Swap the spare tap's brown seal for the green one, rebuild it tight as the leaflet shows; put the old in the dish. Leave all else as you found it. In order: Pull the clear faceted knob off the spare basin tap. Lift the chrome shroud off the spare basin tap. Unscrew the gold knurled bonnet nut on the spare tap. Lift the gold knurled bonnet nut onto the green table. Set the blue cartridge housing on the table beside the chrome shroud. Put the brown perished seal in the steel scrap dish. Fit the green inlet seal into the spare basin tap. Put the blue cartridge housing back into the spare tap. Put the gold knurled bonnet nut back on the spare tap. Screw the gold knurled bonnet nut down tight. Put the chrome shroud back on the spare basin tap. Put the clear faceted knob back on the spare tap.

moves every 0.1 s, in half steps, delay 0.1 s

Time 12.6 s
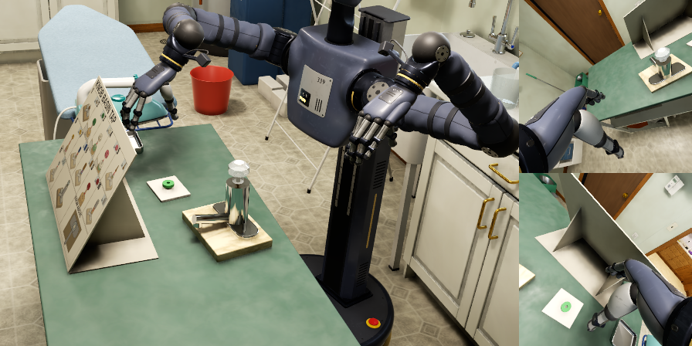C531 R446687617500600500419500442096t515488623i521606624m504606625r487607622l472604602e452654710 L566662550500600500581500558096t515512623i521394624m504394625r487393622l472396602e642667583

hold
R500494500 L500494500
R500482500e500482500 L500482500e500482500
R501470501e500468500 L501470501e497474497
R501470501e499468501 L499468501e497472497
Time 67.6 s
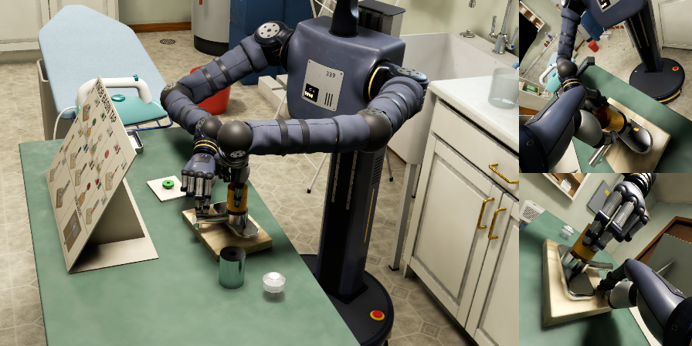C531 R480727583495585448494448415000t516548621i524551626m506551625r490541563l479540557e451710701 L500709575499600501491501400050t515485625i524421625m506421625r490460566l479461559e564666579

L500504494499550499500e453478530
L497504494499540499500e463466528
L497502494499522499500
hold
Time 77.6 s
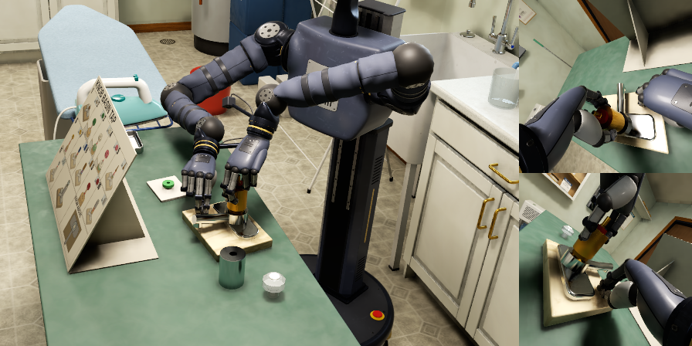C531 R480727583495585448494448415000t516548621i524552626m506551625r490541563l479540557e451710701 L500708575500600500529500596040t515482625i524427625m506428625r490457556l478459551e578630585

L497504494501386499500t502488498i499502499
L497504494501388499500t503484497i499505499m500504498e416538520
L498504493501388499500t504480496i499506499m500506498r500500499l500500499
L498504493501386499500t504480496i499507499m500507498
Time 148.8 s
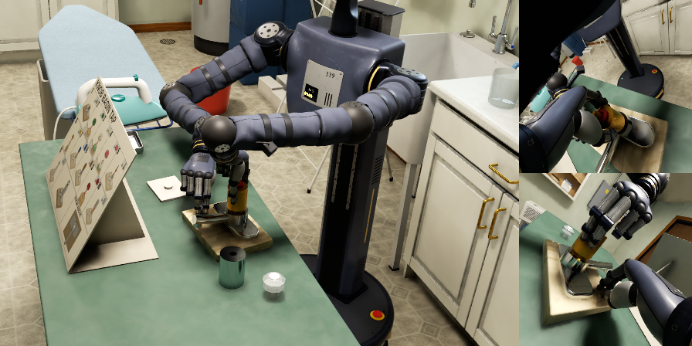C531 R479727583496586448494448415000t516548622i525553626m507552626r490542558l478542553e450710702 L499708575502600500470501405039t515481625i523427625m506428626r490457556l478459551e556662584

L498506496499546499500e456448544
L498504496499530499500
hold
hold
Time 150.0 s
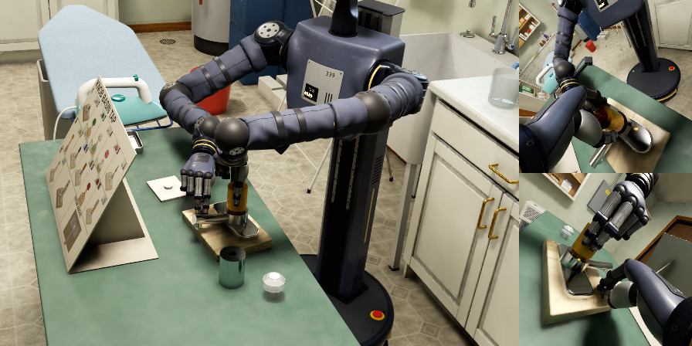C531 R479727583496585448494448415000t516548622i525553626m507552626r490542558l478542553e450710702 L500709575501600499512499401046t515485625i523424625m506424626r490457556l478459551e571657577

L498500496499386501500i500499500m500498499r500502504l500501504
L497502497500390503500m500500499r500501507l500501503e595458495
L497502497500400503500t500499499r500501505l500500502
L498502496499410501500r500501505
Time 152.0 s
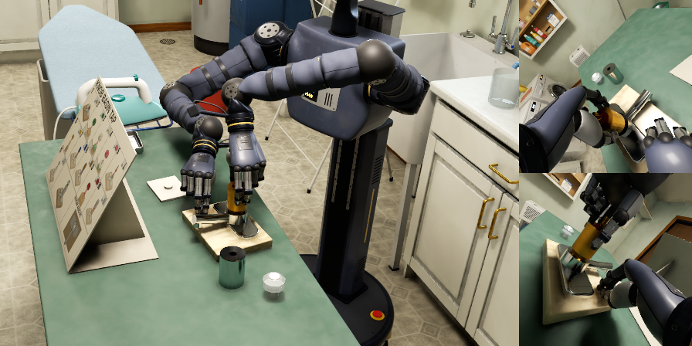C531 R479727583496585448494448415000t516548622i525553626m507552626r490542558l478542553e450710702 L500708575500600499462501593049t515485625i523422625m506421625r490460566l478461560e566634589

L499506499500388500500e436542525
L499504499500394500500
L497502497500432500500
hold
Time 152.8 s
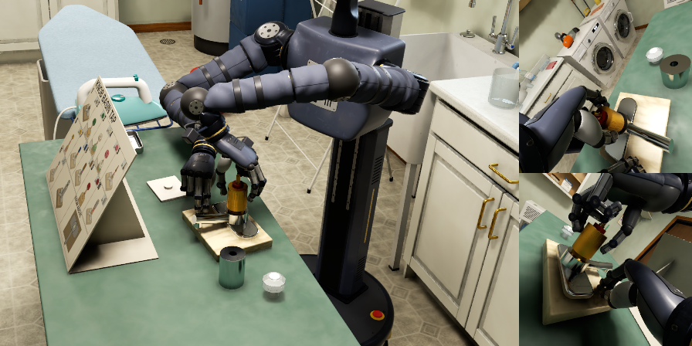C531 R479727583496585448494448415000t516548622i525553626m507552626r490542558l478542553e450710702 L500709575500600500403500524048t515485625i523422625m506422625r490460566l478461560e551645594

L498502496500544500500t500499499i501500500m500499500
L498502496500570500500t500489498i500503499m500503499r500500499l501500499
L498504496501592501500t501475494i499510498m500510497r500500497l501500497e549458486
L501502496501602499500t502462487i498518496m499517494e564470472
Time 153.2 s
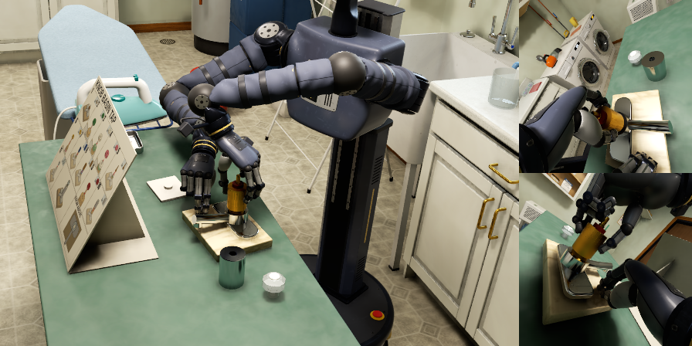C531 R479727583496585448494448415000t516548622i525553626m507551626r490542558l478542553e450710702 L500709575500600500423500564040t517481624i524426625m506425625r490460565l479461559e558637592

L501502496500606500500t502461485i498518495m499517494r500500497l501500497
L501502493501606501500t501463487i498518496m499517495r500500497l501500497
L501502493500606500500t500467489i498516496m500515495
L501502493500606500500t499473492i499512497m500512497r500500497l500500498
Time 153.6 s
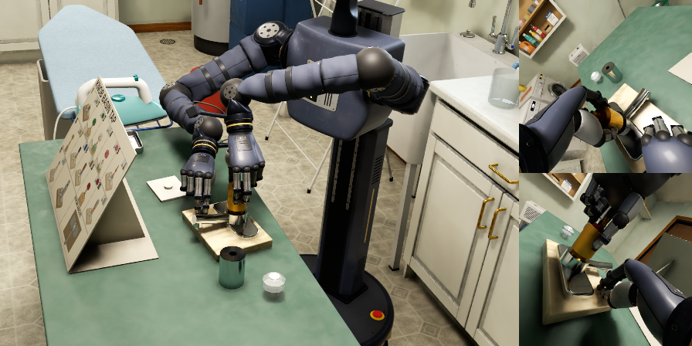C531 R479727583496585448494448415000t516548622i525553626m507552626r490542558l478542553e450710702 L499709575500600501482499598037t518479624i524428625m505427624r490460562l479461556e570635586

L501502493501606501500t497480495i499508498m501508498r500499497l500500498e596514464
L501502493501604501500t497485497i499506499m501505499l500500498
L500502494500602500500t496489498i499504500m501504499r500499497l500499498
L498502493500594500500t496492499i500503500m500503500e569534479
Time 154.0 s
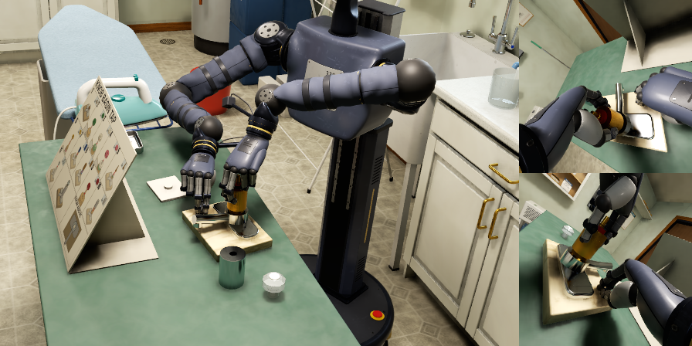C531 R479727583496585448494448415000t516548622i525553626m507552626r490542558l478542553e450710702 L500709575501600500566499575038t518480624i524427625m506426625r490459558l479461553e594640576

L500502492501584501500t496494499i500503500m500502500r500499499
L500504492501578501500r500498500l500499500
L498504493501576501500t498494499m500503499
L497504492503574500500t498492499m500504499
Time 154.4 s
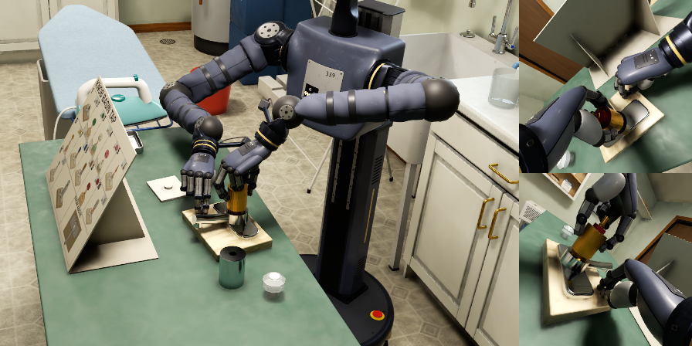C531 R479727583496585448494448415000t516548622i525553626m507552626r490542558l478542553e450710702 L500709576501600499598500521040t516481625i524427626m506426625r490458557l478459552e602648573

L497504492503574500500t499491498i499504499
L498504493503578500500t499489498m500504499r499500499
L498504493503580500500i499504499m500504499l500499499
L497504492503588500500t498487497i499506499m500506498
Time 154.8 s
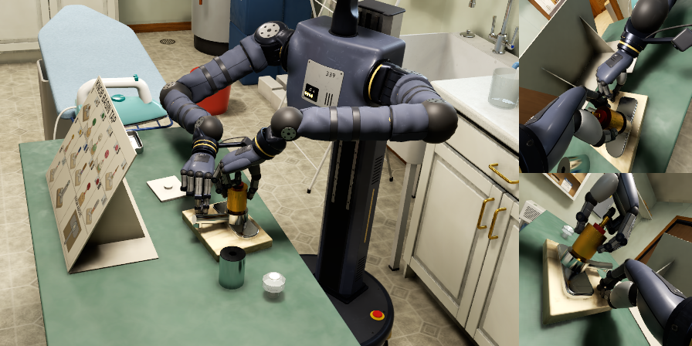C531 R479727583496585448494448415000t516548622i525553626m507552626r490542558l478542553e450710702 L500709576501600499596499471039t517480624i524427625m506426625r490457557l478459552e600657571

L496502493503600500500t499483497i499508499m500508498e417530504
L497502494503606500500e400518513
L496502496501606501500t498483496
L496504496501606499500t498485497m500507498
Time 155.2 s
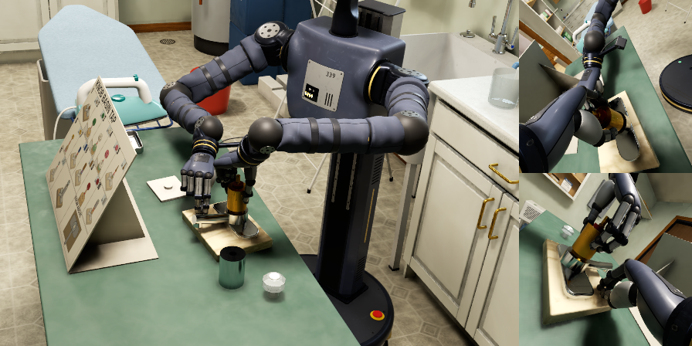C531 R479727583496585448494448415000t516548622i525553626m507551626r490542558l478542553e450710702 L500709575500600500543500410038t517479625i524427626m506426625r489457556l478458551e579665573

L496504496501606499500t498488498i499506499m500506499r500499499e383496546
L496502499501586499500t498491498i499504499m500505499
L496502499501562499500t497492498m500504499
L497504497501552499500t497493498i499503499m500503499e449478534
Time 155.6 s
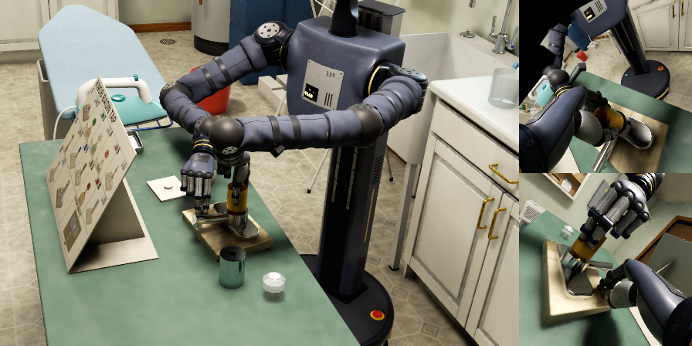C531 R479727583496585448494448415000t516548622i525553626m507552626r490542558l478542553e450710702 L500709575499600500481500402039t517480625i524427626m506426625r490457556l478458551e563665580

L496504499501548499500t497491498i500504499m500504499r500501501e453450541
L496502499499538499500t499485497i500506499m500506498l501500501e457448537
L497500497500520500500t500477495i499509498m500509497
Lt500473493i498511498m500511497
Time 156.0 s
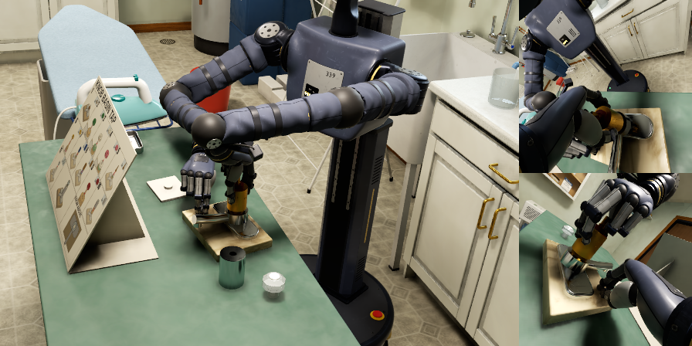C531 R479727583496585448494448415000t516548622i525553626m507551626r490542558l478542553e450710702 L500709575500600499447500415039t516481624i524427625m506426625r490458557l478458551e553656588

L497502497501502499500t500474494r500499499
Lt500476494l500500499
Lt500479495i499509498m500510497
L497502500500496500500t499487498i499506499m500506499
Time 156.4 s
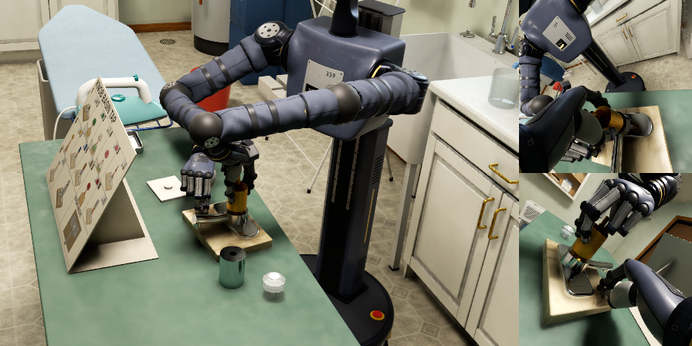C531 R479727583496586448494448415000t516548622i525553626m507551626r490542558l478542553e450710702 L500709575500600500445500416038t516479624i524427625m506426625r490457556l478458552e552657588

L497502500500490500500t500498500i500501500m500501500r500501500l500500501
L496502499501476499500t500501500i500499500m500499500
L496502499501452499500t500502500i500497500m500497500
L497504497500426500500t500503500i500496500m500496500
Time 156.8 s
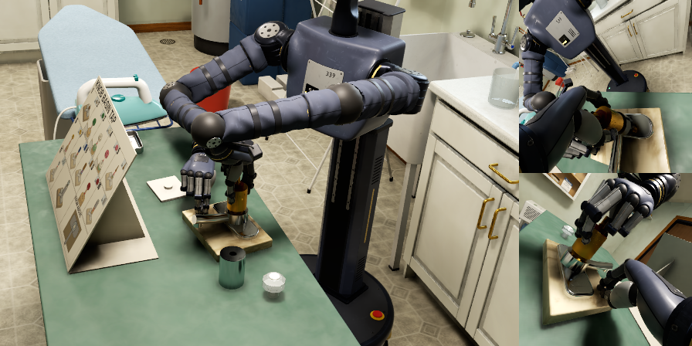C531 R479727583496585448494448415000t516548622i525553626m507551626r490542558l478542553e450710702 L500709575501600500453500412040t516481625i524427625m507426625r490457556l478458552e554656587

L500504494500404500500t500503500i500496500m500496500e600502446
L500502494501392501500m500498500e621520441
L500500494501388501500r500501502l501500501
L498500496500386500500r500501504l501503503
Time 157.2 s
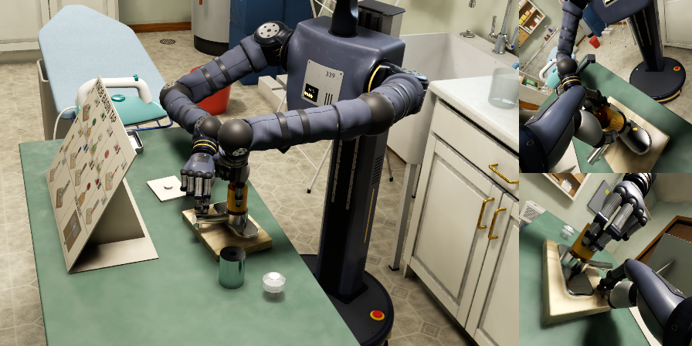C531 R479727583496585448494448415000t516548622i525553626m507551626r490542558l478542553e450710702 L500709575501600500519499402048t516485625i524422625m507421625r490458556l478458552e573658576

L496500496499386501500t499500500l501501503
L497502494500392503500r500501507l500501502
L498502496500406503500r500501505l501502503e563446509
L498502496501416501500r500501505l501502503
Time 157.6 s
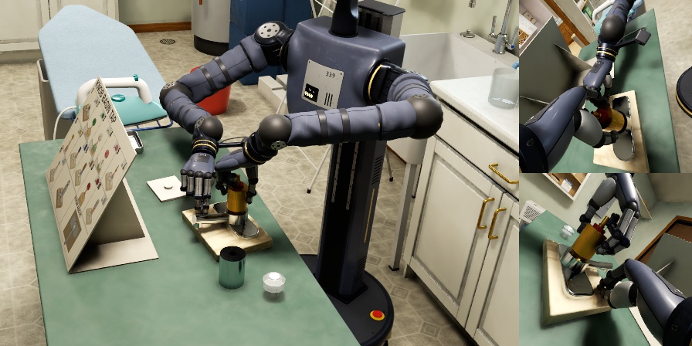C531 R479727583496585448494448415000t516548622i525553626m507551626r490542558l478542553e450710702 L500709575501600500590499457049t515485625i524422625m507421625r490459563l478460555e598649573

L497502497501422501500
L497504497500430500500l500500502e493412537
L497502497500434500500
L498502496500434500500
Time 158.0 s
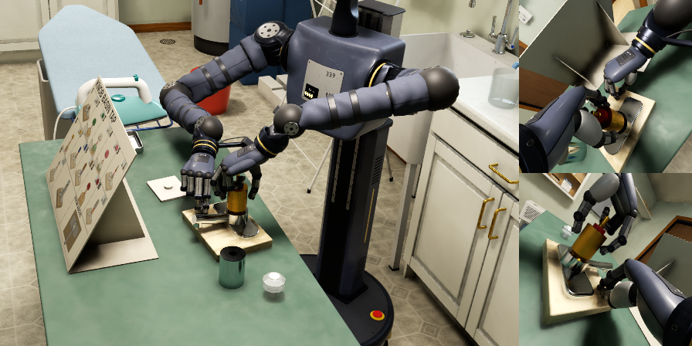C531 R479727583496586448494448415000t516548622i525553626m507551626r490542558l478542553e450710702 L500709575500600500599500511049t515485625i524422625m507421625r490460566l479462558e597631581

L498502496500436500500l500499501
L498502496501438499500e458452545
L497502494501436499500e474492514
L497504494500426500500e474516492
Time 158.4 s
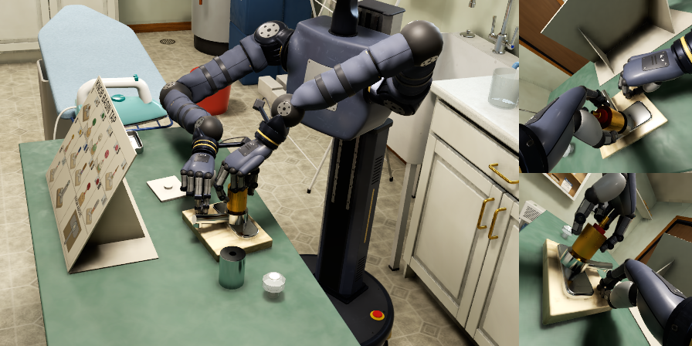C531 R479727583496585448494448415000t516548622i525553626m507551626r490542558l478542553e450710702 L500709575501600500583499556049t515485625i524422625m507421625r490460566l479461559e589620590

L497504494500408500500e462538479
L496502496500394500500e445560471
L498502496500388500500e426554486
L500504497501386499500
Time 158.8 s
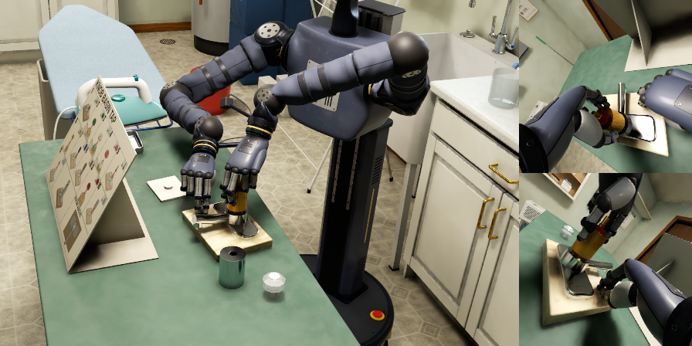C531 R479727583496585448494448415000t516548622i525553626m507551626r490542558l478542553e450710702 L500709575500600500526500597049t515485625i524422625m507421625r490460566l479461559e577630586

L499504499501386499500
L496504499501386499500e417544518
L499506499501388499500
L500508497501388499500e433544522
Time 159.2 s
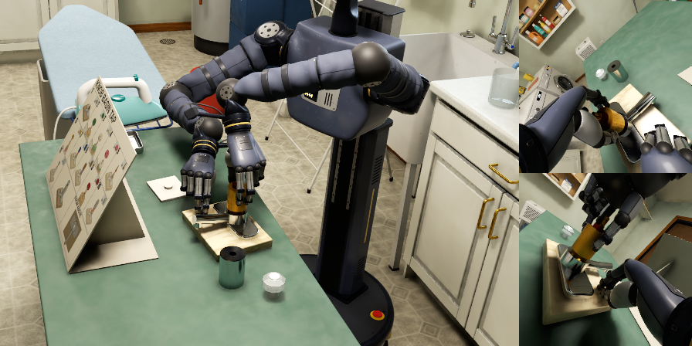C531 R479727583496585448494448415000t516548622i525553626m507551626r490542558l478542553e450710702 L500708575500600500452500588049t515485625i524422625m507421625r490460566l479461559e563635589

L499504499500388500500e440538526
L499502499500410500500
L497502497501456499500
hold
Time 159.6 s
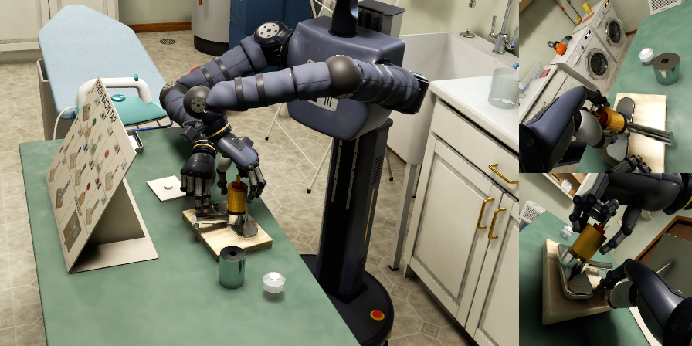C531 R479727583496585448494448415000t516548622i525553626m507551625r490542558l478542553e450710702 L500709575500600500403500524049t515485625i524422625m507421625r490460566l479461559e550645594

L498504496501500501500
hold
L498502496500500500500
hold
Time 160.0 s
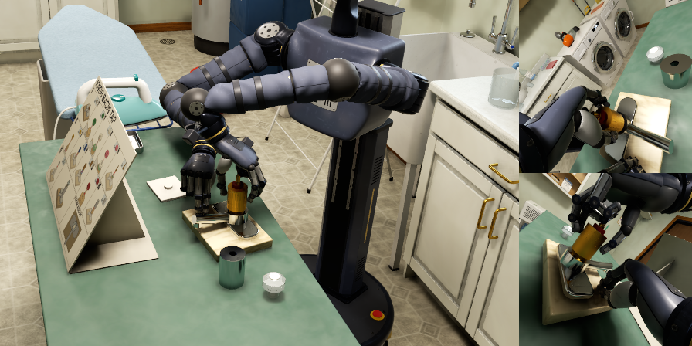C531 R479727583496585448494448415000t516548622i525553626m507551626r490542558l478542553e450710702 L500709575500600500403500522049t515485625i524422625m507421625r490460566l479461559e551645594

L498504496500504500500t500495500i500505500m500505500
L498504496500508500500
L498502496500518500500t500495500m500505500
L498502496500532500500t500491498i499502499m500502499r500500499
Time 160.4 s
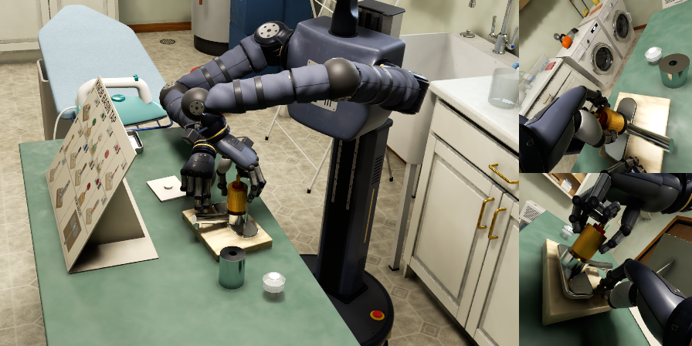C531 R479727583496585448494448415000t516548622i525553626m507551626r490542558l478542553e450710702 L500709575500600500404500527042t515483625i524426625m507426625r490460566l479461559e551644593

L498502496501554499500t501478494i499508498m499508497r500500497l500500498e521472498
L498502496501580499500t502465489i498515497m499514495l501500497
L500502494500598500500i498515497m499515495r500500497
L503502494501606501500i498516496m500516495r500500497l501499497e572478464
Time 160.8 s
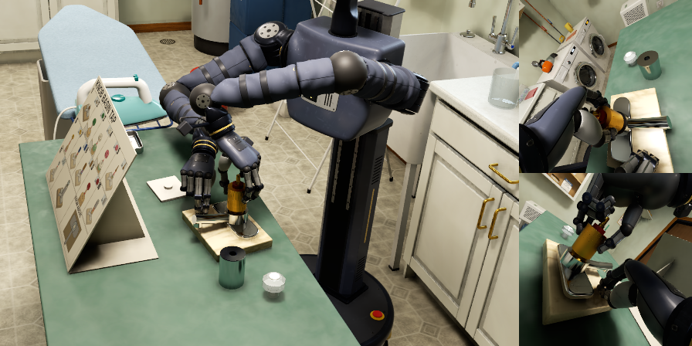C531 R479727583496585448494448415000t516548622i525553626m507551626r490542558l478542553e450710702 L499709575500600500428500569037t516479624i524427625m506427625r490460563l479461557e559637591

L501502493500606500500t501471492i499514497m500514496r500500497
L500502494500606500500t499476494i499511498m501510497r500500497l500500498
L500502494500606500500t498481496i499507499m501507499r500500497l500500498
L500502494501606501500t498487497i499505499m501504499l500500498e594506464
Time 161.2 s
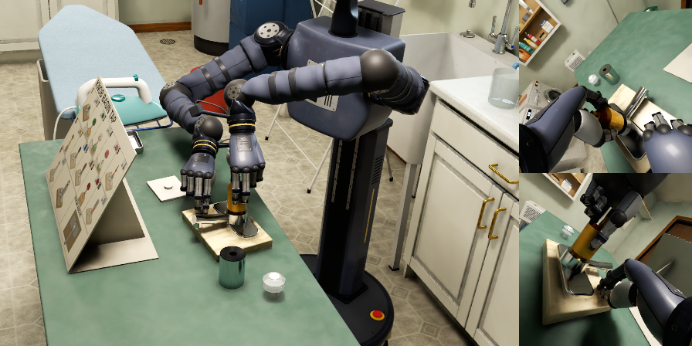C531 R479727583496585448494448415000t516548622i525553626m507551626r490542558l478542553e450710702 L500709575500600500500500600038t516480624i524428625m506428625r490460560l479460555e577636582

L500502494503606500500t497490498i500503499m500503499r500499497l500499498
L500504494500606500500t497493499i500502500m500502499l500499498e591526470
L500504494500600500500t497494499
L500502494501590501500t498490498i499504499m500505499r499498500
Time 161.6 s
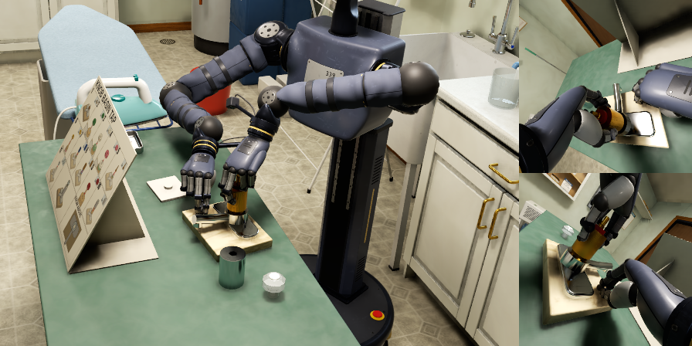C531 R479727583496585448494448415000t516548622i525553626m507551626r490542558l478542553e450710702 L500709575501600500572500570039t516481624i524427625m506426625r490459557l478459552e595641576

L498502493501582501500t499485497i499508499m500508498
L498504493501576501500t499483497m500509498r500498500l500499500
L498502493501574501500t499481496i499509499m500509498r500499499
L498502493503574500500t499482496i499508498
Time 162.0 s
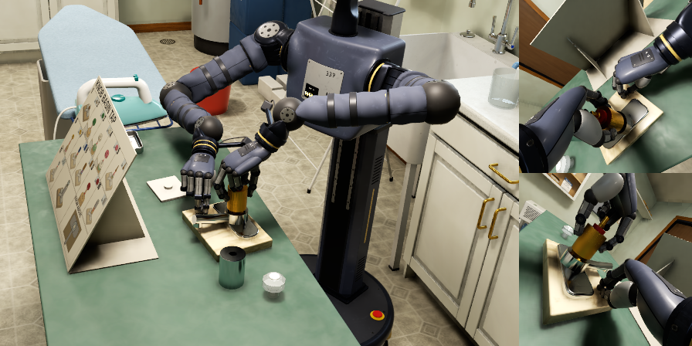C531 R479727583496585448494448415000t516548622i525553626m507551626r490542558l478542553e450710702 L500709575501600499599500516038t515480624i524427625m506426625r490457557l478459552e602650572

L497504494503576500500t499486497i499506498m500506498l500500499
L497504494501580501500t499489498i499505499m500505499
L497502494501584501500t499491499i499504500
L497502494501594499500t499489498i499505500m500506499e429536500
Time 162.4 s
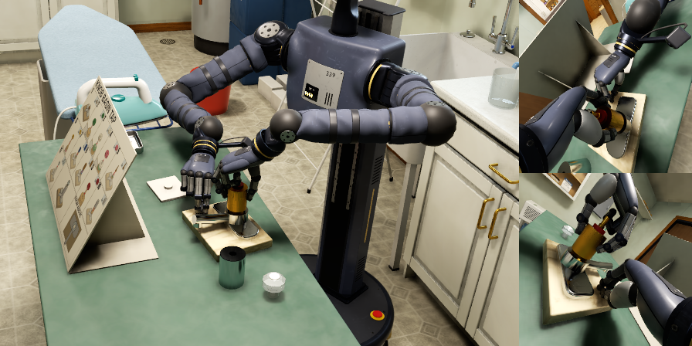C531 R479727583496585448494448415000t516548622i525553626m507551626r490542558l478542553e450710702 L500709575500600499591500458039t515480624i524427625m506426625r490457556l478458551e597661570

L497504494501602499500t499488498i499506499
L497504494503606500500t498490498i499505499m500505499e394518516
L498504496503608500500t498492499i499504499m500504499
L497504497501606499500t498493499
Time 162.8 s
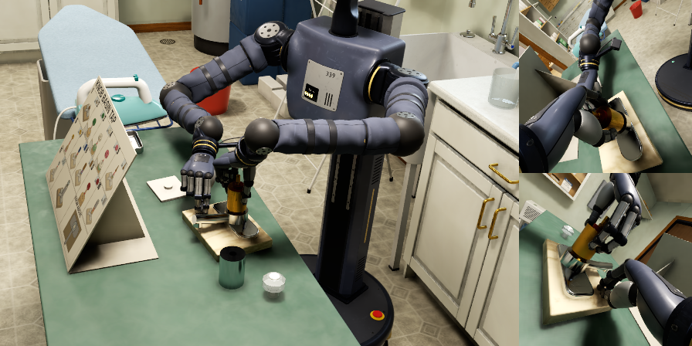C531 R479727583496585448494448415000t516548622i525553626m507551626r490542558l478542553e450710702 L500709575500600500536500407039t515480624i524427626m506426625r490457556l478458551e576665574

L497504497501598499500l501500501e393496545
L497502497501578499500t498492498
L497502497500558497500t498489498i499505499m500505498e442486536
L497504497500550497500t498488498m500506498e449466537
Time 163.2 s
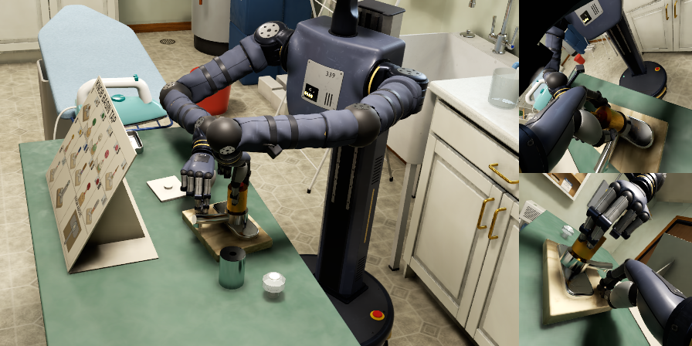C531 R479727583496585448494448415000t516548622i525553626m507551626r490542558l478542553e450710702 L500709575499600500476500403039t515481625i524427625m506426625r490457556l478458551e562665580

L497502497501548499500t499485497i499507499m500507498e455450543
L497502497500532500500t500481496i499508498m500509498e467460529
L497502497500512500500
Lt500482496m500508498
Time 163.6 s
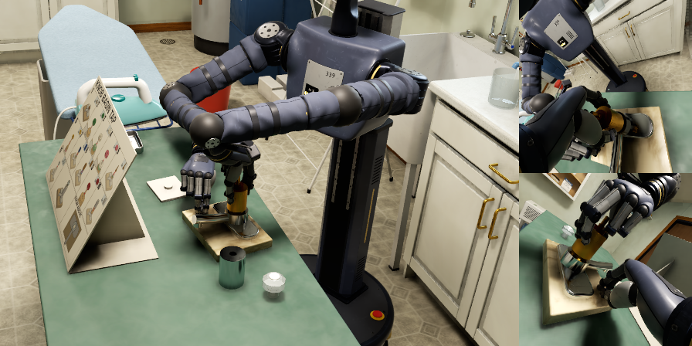C531 R479727583496585448494448415000t516548622i525553626m507551626r490542558l478542553e450710702 L500709575500600500446500416038t515480624i524428625m506427625r490457556l478458551e553657588

Lt500484497i499507499
hold
hold
L497502497500492500500t500490498i500504499m500504499
L497502497500480500500t500498500i500501500m500501500
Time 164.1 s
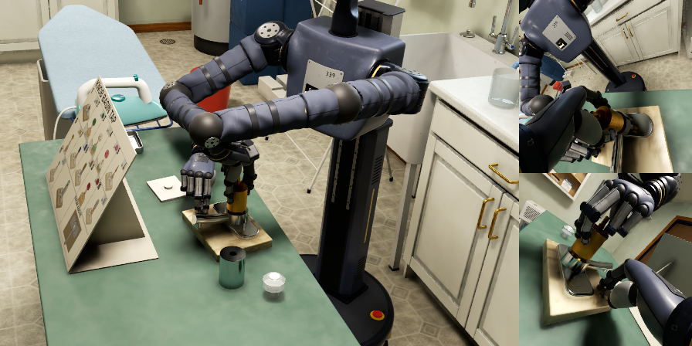C531 R479727583496585448494448415000t516548622i525553626m507551625r490542558l478542553e450710702 L500709575500600500446500416038t515480624i524428625m506427625r490457556l478458551e553656588

L497502497500460500500t500501500i500499500m500499500e530504476
L497502497500436500500t500502500i499497500m500498500
L498504496500412500500t500503500i499496500m500496500
L500502494500396500500t501503500m500496500e611508445
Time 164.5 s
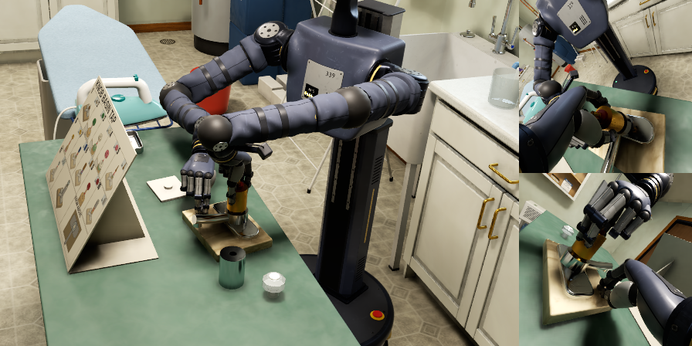C531 R479727583496585448494448415000t516548622i525553626m507551625r490542558l478542553e450710702 L500709575500600499482499402043t514483624i524425625m506425625r490457556l478458551e564656580

L500502494501388501500i500498500
L498502496501386501500r500501502l500501501
L498500496501386501500i500499500r500502506l501502505e608464484
L498500496500390503500i500499500r500501505l500501504
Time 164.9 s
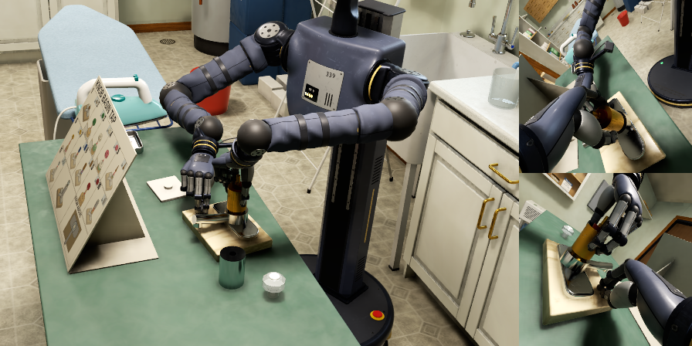C531 R479727583496586448494448415000t516548622i525553626m507551625r490542558l478542553e450710702 L500709575501600499553499415048t515485624i523423625m506422625r490457557l478459552e584656573

L498502496499400501500r500501503l500501503e567440510
L498504496500410500500r500500502l500500502
L498502496501422501500r500500502e514418532
L497502497501436501500r500500502l500500502
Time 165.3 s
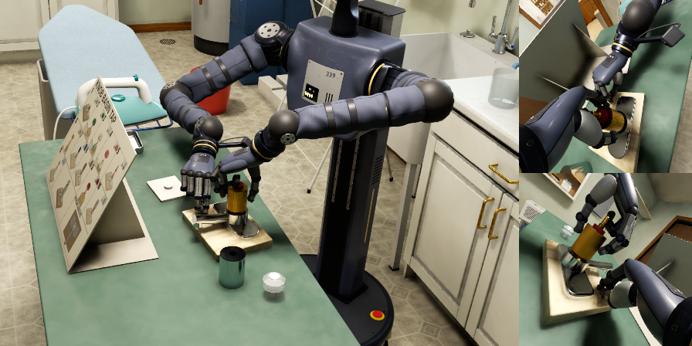C531 R479727583496585448494448415000t516548622i525553626m507551625r490542558l478542553e450710702 L500709575501600500597499475049t515485624i523422625m506422625r490459562l478460556e598643575

L497502497500444500500r500500502l500500502
L497504494500448500500r500500502
L498502496500448500500e465440546
L498502496501446499500r500501501l501500501e474466531
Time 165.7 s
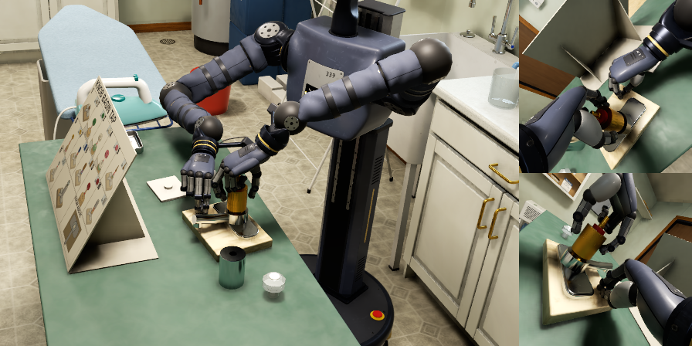C531 R479727583496585448494448415000t516548622i525553626m507551625r490542558l478542553e450710702 L500709575500600500598500520049t515485624i523422625m506422625r490459565l478460558e594625585

L498504496501444499500r500501501e475480521
L497502494500444500500e478492509
L496502496500440500500l500501501e480506498
L498504496500422500500e471528484
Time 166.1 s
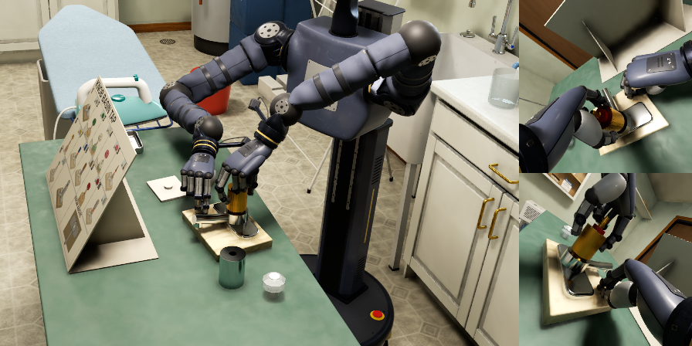C531 R479727583496585448494448415000t516548622i525553626m507551625r490542558l478542553e450710702 L500709575500600500578500562049t515485624i523422625m506422625r490460566l479460559e588621589

L498504496500400500500e455550475
L497502494500390500500e435562475
L498502496500388500500
L499504499501386499500
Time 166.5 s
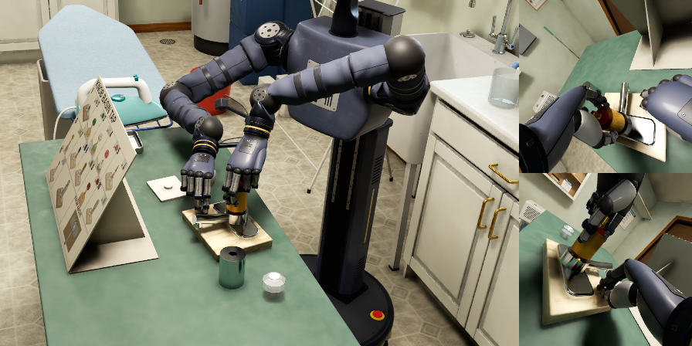C531 R479727583496585448494448415000t516548622i525553626m507551625r490542558l478542553e450710702 L500709575500600500525500597049t515485624i523422625m506422625r490460566l478461560e580629585

L497504500501386499500e412538521
L497504497501388499500
Rm499493498 L498506496501388499500
L499504499501388499500e434542523
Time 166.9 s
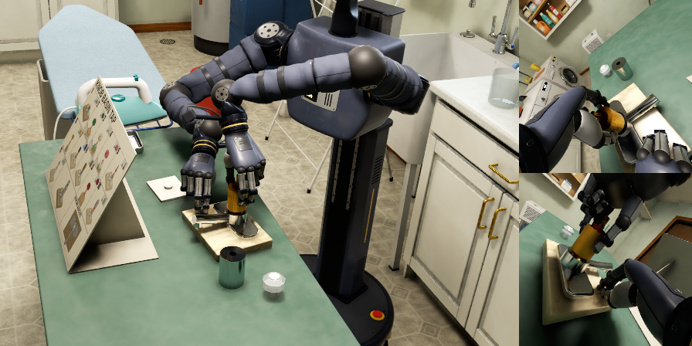C531 R479727583496585448494448415000t516548622i525553626m507551625r490542558l478542553e450710702 L500709575500600500435500576049t515486624i523422625m506422625r490460566l478461560e558639591

L499504499501394499500
L499502499500432500500
L498504496500476500500
hold
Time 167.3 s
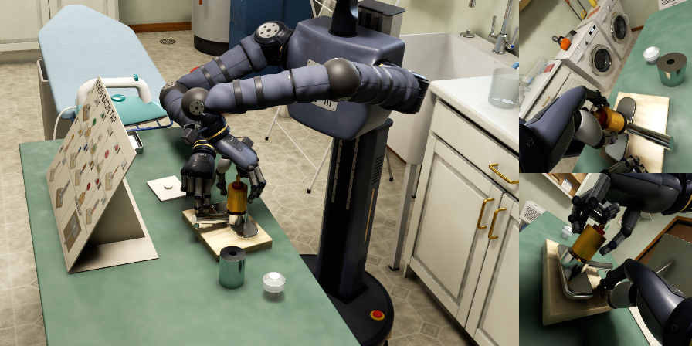C531 R480726583496585448494448415000t516548622i525553626m506551626r490542558l478542553e450710702 L500709575500600500403500524049t515486624i523422625m506422625r490460566l478461560e551645593

hold
L497502497500506500500t500496500i500503500m500503500
L497502497500514500500t500495500i500505500m500505500
L498502496500528500500t500495500e510482501
